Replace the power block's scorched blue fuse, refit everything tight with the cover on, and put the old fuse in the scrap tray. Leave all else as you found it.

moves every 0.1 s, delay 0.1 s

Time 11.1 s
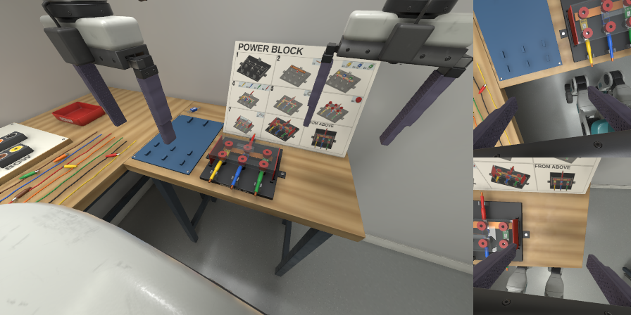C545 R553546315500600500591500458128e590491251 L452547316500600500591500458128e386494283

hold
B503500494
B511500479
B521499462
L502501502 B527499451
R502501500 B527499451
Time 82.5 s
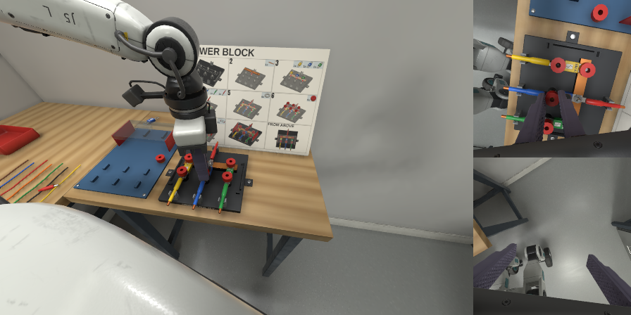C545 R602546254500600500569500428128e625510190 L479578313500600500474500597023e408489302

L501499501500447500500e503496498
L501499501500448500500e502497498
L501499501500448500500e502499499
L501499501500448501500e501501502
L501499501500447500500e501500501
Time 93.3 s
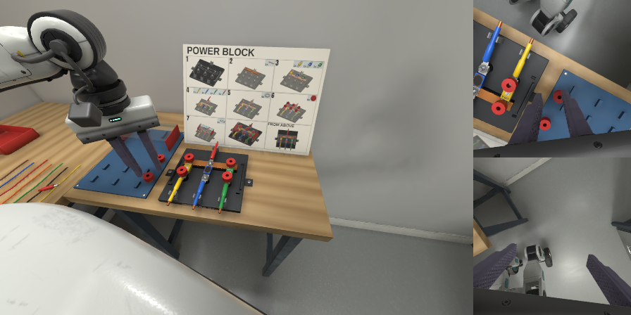C545 R602546254500600500569500428128e625510190 L446576314499600501409500458034e377519288

L551498487500527499491e543446517
L550500486500527499500e545460519
L545501487499525498500
L533503491499518498500
L519505495500510498500
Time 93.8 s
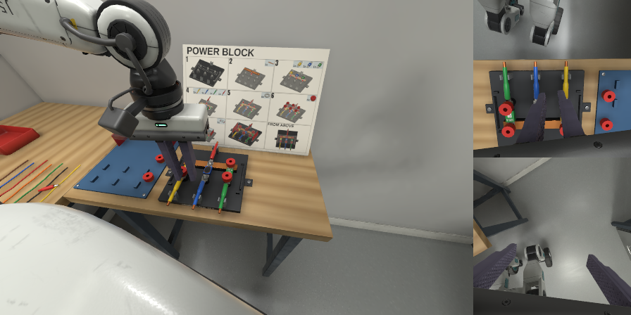C545 R602546254500600500569500428128e625510190 L472574307498600500400498506022e400490297

L509504498500504498500
hold
hold
hold
L500507500500501500500
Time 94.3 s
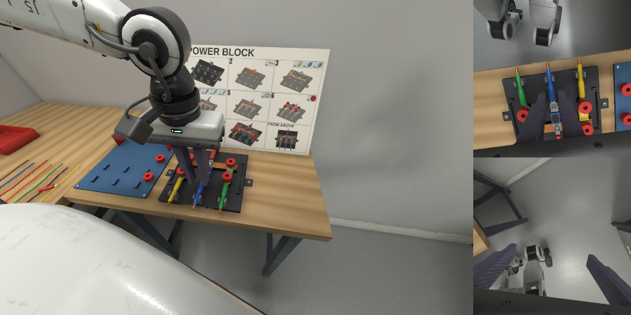C545 R602546254500600500569500428128e625510190 L478576306500600500401500515022e405488299

L500514499
L500516499
L500514500
L500508500
hold
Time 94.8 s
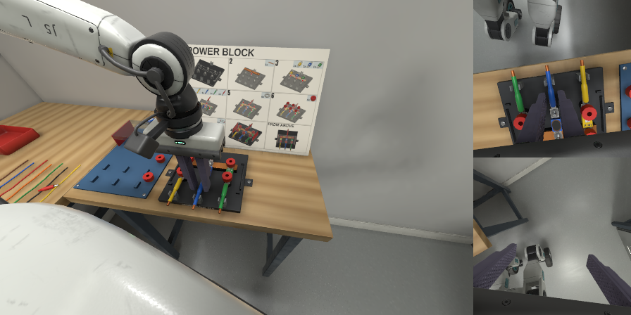C545 R602546254500600500569500428128e625510190 L478582305500600500401500516022e407489301

hold
L500500500500500500478
hold
hold
hold
hold
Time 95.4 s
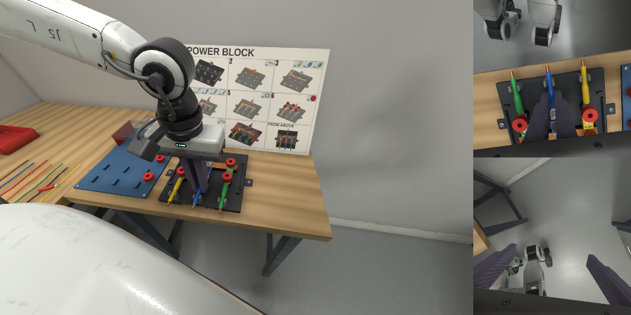C545 R602546254500600500569500428128e625510190 L477583305500600500401500515010e407489301

hold
L500499501
L500497501
L500495500
L500494500
L500492500
L500490500
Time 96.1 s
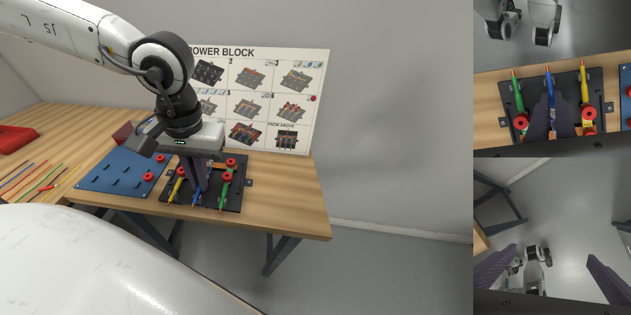C545 R602546254500600500569500428128e625510190 L478581305500600500401500515010e407488300

L497487501
L492485502e488505495
L483489504
L472495506
L460498509
